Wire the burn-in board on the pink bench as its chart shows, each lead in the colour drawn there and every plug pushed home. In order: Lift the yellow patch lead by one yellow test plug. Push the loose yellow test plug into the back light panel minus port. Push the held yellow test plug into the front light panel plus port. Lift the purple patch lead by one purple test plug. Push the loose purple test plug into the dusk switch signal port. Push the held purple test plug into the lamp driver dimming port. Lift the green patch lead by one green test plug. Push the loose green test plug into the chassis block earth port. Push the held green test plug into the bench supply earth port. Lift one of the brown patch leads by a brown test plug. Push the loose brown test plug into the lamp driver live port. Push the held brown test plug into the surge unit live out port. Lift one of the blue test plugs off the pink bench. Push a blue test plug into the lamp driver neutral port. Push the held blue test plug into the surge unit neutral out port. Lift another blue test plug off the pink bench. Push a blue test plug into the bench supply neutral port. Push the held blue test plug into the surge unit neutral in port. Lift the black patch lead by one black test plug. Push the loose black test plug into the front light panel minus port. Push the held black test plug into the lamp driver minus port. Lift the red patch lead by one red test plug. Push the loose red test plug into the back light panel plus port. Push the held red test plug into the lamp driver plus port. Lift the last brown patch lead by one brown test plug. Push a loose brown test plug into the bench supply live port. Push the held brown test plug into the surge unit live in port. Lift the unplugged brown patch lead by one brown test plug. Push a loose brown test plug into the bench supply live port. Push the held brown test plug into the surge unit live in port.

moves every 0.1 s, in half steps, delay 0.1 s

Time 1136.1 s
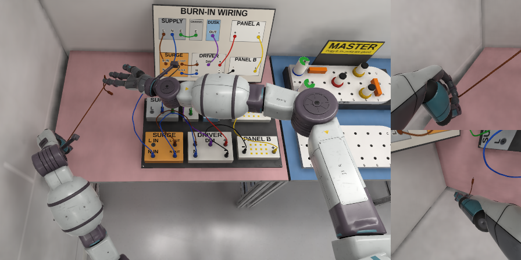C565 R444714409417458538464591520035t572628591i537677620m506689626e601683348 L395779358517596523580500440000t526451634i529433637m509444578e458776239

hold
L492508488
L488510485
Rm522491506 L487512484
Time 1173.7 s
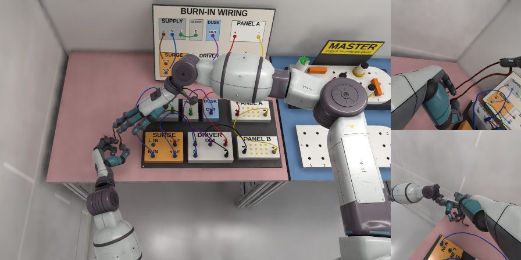C565 R485739360503596473402498481035t572628591i538677620m506689626e613671349 L450772357555534576583490445006t524462633i527425635m509446593e482792200

hold
hold
hold
hold
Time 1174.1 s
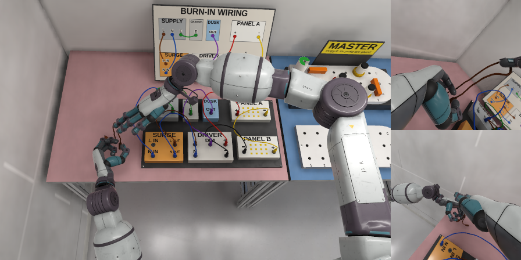C565 R485739360503596473402498481035t572628591i538677620m506689626e613671349 L450772357555534576583490445005t524460633i527424635m508446593e482792200

hold
Rm500501500
hold
Rm500500501
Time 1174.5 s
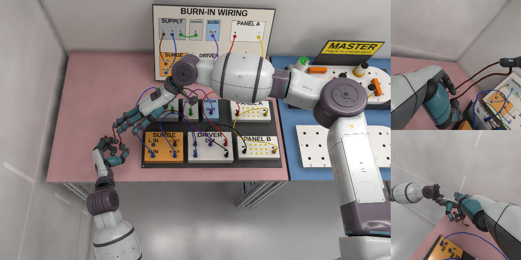C565 R485739360503596473402498481035t572628591i538677620m506690625e613671349 L450772357555534576583490445005t524460633i527424635m508446593e482792200

Rm500501499
Rm500502498
hold
Rm500501498
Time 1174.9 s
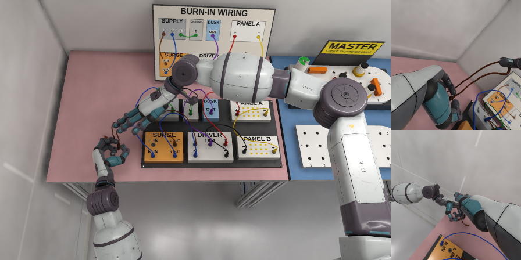C565 R485739360503596473402498481036t572628591i538677620m506691625e613671349 L450772357555534576583490445005t524460633i527424635m508446593e482792200

Rm500499500
Rm500498501
hold
Rm500499501
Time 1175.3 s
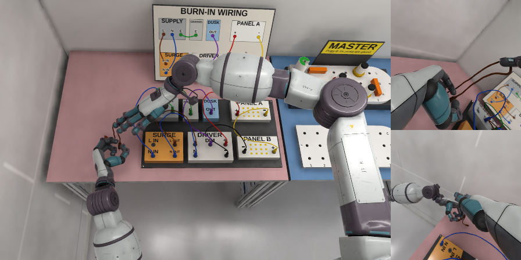C565 R485739360503596473402498481035t572628591i538677620m506690625e613671349 L450772357555534576583490445005t524460633i527424635m508446593e482792200

hold
hold
Rm500501500
hold
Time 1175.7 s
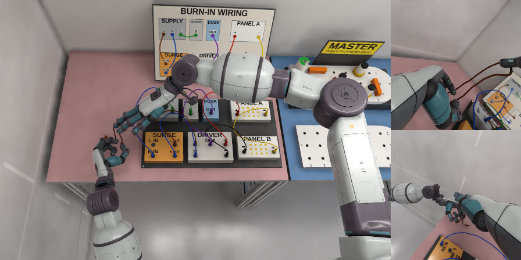C565 R485739360503596473402498481034t572628591i538677620m506689626e613671349 L450772357555534576583490445005t524460633i527424635m508446593e482792200

hold
hold
hold
hold
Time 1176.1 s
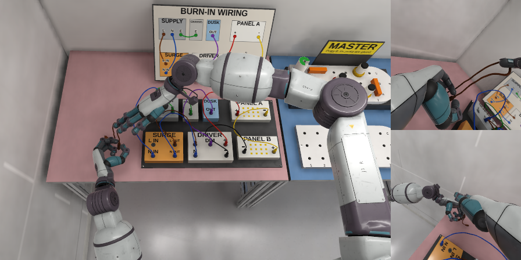C565 R485739360503596473402498481035t572628591i538677620m506690626e613671349 L450772357555534576583490445005t524460633i527424635m508446593e482792200

hold
Rm500500499
hold
hold
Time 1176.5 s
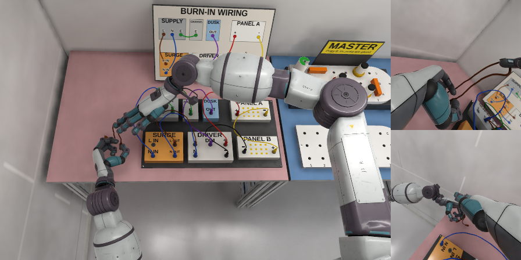C565 R485739360503596473402498481035t572628591i538677620m506689626e613671349 L450772357555534576583490445005t524460633i527424635m508446593e482792200

Rm500501499
hold
hold
hold
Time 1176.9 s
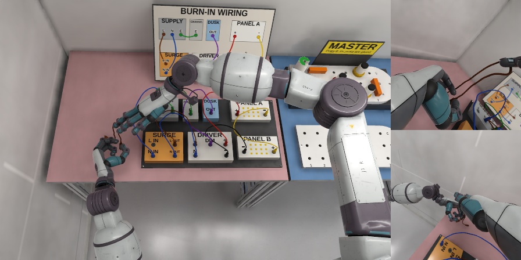C565 R485739360503596473402498481035t572628591i538677620m506690625e613671349 L450772357555534576583490445005t524460633i527424635m508446593e482792200

hold
hold
hold
L501500503t500499500i500501500
